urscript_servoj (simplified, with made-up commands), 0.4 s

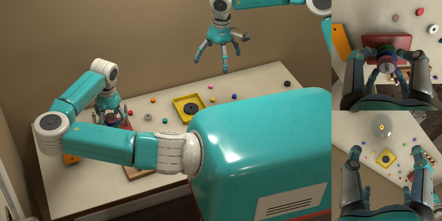R joints 143 24 -119 80 -27 71 146, 419 11 306, 0 0 -100, 0 100 0, 126, tips 0 -73 123, 72 0 123, 0 72 123, -72 0 123. L joints 55 81 -51 112 -89 88 3, 415 386 115, 0 0 -100, 76 -65 0, 57, tips 0 36 123, 35 0 123, 0 -35 123, -35 0 123. Torso joints 408. Base. Camera -665 475 1230, 68 -18 -71, -26 -97 0
right: servoj([2.4989, 0.4265, -2.0694, 1.3946, -0.4740, 1.2456, 2.5415])
right: rq_move(0)
right: set_thumb([0.000, -0.073, 0.123])
right: set_index([0.072, 0.000, 0.123])
right: set_middle([0.000, 0.072, 0.123])
right: set_ring([-0.072, 0.000, 0.123])
left: servoj([0.9615, 1.4219, -0.8913, 1.9521, -1.5619, 1.5389, 0.0441])
left: rq_move(139)
left: set_thumb([0.000, 0.036, 0.123])
left: set_index([0.035, 0.000, 0.123])
left: set_middle([0.000, -0.035, 0.123])
left: set_ring([-0.035, 0.000, 0.123])
set_torso([0.408])
set_base([0.000, 0.000, 0.0000])

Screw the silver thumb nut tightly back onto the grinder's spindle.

right: servoj([2.4948, 0.4248, -2.0710, 1.3978, -0.4755, 1.2392, 2.5420])
left: servoj([1.1018, 1.4246, -0.8571, 1.9279, -1.4573, 1.6704, 0.1925])
left: rq_move(159)
left: set_thumb([0.000, 0.032, 0.123])
left: set_index([0.032, 0.000, 0.123])
left: set_middle([0.000, -0.031, 0.123])
left: set_ring([-0.031, 0.000, 0.123])
set_torso([0.411])
set_base([0.000, 0.000, 0.0001])
